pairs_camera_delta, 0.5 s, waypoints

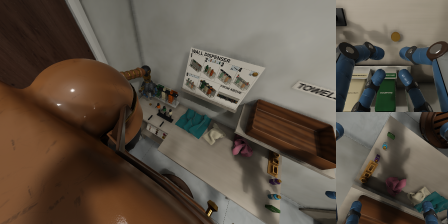R 642 347 336, 0 60 80, -70 -57 42, 195, tips 0 -110 179, 109 0 179, 0 109 179, -109 0 179. L -177 -164 1128, 1 60 80, -98 17 -12, 43, tips 0 31 178, 31 0 178, 0 -31 178, -31 0 178. Base. Head 45 53. Camera 946, 0 -60 -80

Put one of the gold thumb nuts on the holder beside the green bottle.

R: position x=+0 y=+0 z=+0 rotation rx=+0.0 ry=+0.0 rz=+0.0 | L: position x=-15 y=+18 z=+19 rotation rx=+0.1 ry=-0.3 rz=+0.1 grip=+1 thumb thumb_x=+0 thumb_y=+0 thumb_z=+0 index index_x=+1 index_y=+0 index_z=+0 middle middle_x=+0 middle_y=-1 middle_z=+0 ring ring_x=-1 ring_y=+0 ring_z=+0 | base forward=+0 left=+0 turn_left=+0.0
